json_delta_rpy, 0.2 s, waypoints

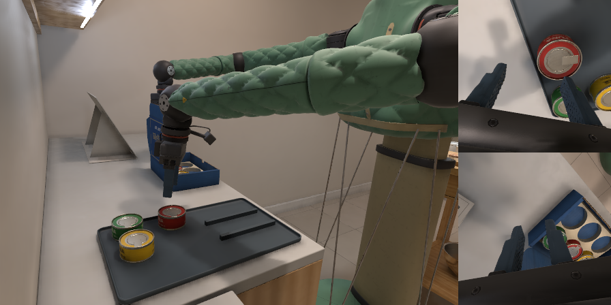R 804 -383 1022, -3 12 -99, -93 35 7, 28. L 837 136 940, 8 -2 -100, 27 96 0, 71. Base. Camera 904 800 1204, -30 -92 -25, -95 30 5

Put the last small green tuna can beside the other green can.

{"right": {"position": {"x": -0.1, "y": 0.0, "z": 0.2}}, "left": {"position": {"x": 51.5, "y": 32.4, "z": -0.7}, "rotation": {"roll": 0.6, "pitch": 2.1, "yaw": -11.5}}}
